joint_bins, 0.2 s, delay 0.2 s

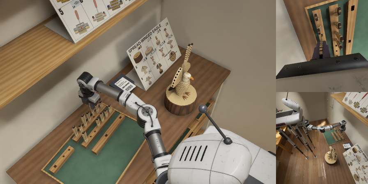R joints 44 95 -89 53 -87 94 -87, 883 -201 985, 0 0 -100, -99 -12 0, 6. Torso joints 671. Base. Camera 123 341 2209, 39 -49 -78, -79 -61 -1

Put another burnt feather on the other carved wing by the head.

148 141 137 145 135 138 128 1 128 128 128 128
